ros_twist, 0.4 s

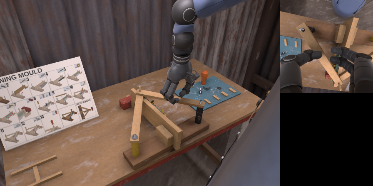R 621 -324 986, 0 1 -100, -4 100 0, 22, tips 0 -23 158, 15 21 160, -15 21 160. Base. Camera 58 247 1593, 67 -45 -59, -58 -82 -3

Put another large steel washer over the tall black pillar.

twist: {linear: {x: 0.052, y: -0.275, z: -0.028}, angular: {x: 0.00, y: 0.00, z: 0.20}}
gripper: {position: 0.022}
thumb: {thumb_x: 0.000, thumb_y: 0.000, thumb_z: 0.000}
index: {index_x: 0.000, index_y: 0.000, index_z: 0.000}
middle: {middle_x: 0.000, middle_y: 0.000, middle_z: 0.000}
cmd_vel: {linear: {x: 0.000, y: 0.000}, angular: {z: 0.000}}
